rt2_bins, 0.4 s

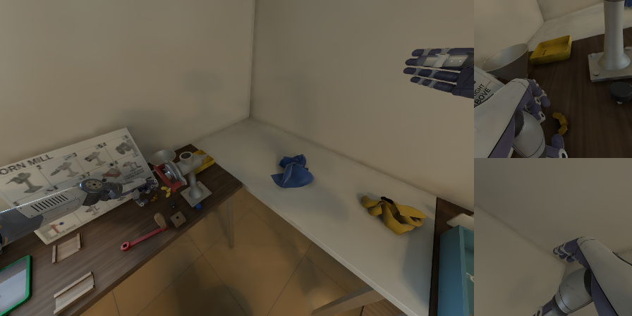R 483 -368 572, 64 77 -2, 77 -64 -4, 96, tips 15 -12 123, 21 106 124, 4 106 125, -13 107 122, -28 104 102. L 589 375 20, 3 -37 -93, -92 36 -18, 30, tips 15 -16 107, 16 -78 108, 6 -43 74, -10 -40 66, -21 -39 60. Head -2 40. Camera 134 -2 621, 77 -2 -64, -3 -100 0

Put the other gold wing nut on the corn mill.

0 128 128 128 128 128 128 0 128 128 128 128 128 128 128 128 128 128 128 128 128 128 128 128 125 116 127 127 127 175 128 128 128 128 128 128 128 128 128 128 128 128 128 128 128 128 128
